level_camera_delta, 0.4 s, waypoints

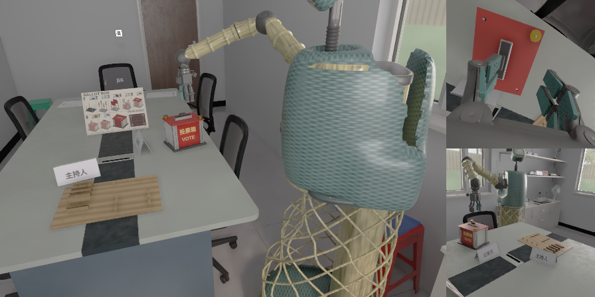R -226 475 1777, 2 100 1, 50 0 -87, 70. Base. Camera 780, -1 41 91, 100 3 0

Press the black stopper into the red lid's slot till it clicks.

done
